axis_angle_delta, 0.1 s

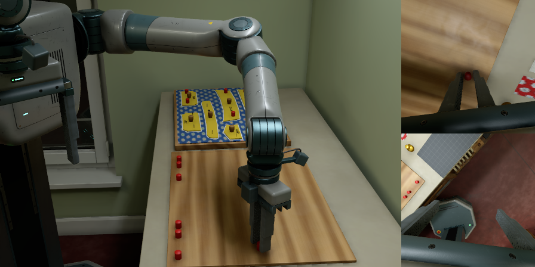R 433 -304 330, 0 0 -100, -38 -93 0, 128. L 676 61 29, 0 0 -100, 85 -52 -1, 24. Base. Camera 982 -707 677, -46 78 -42, 86 50 -2

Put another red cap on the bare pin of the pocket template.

right position: 0.0 0.0 0.0
left position: 0.0 0.1 -0.3; rotation: 0.09 -0.98 -0.16 0.1; gripper: 0.0
base: 0.0 0.0 0.0
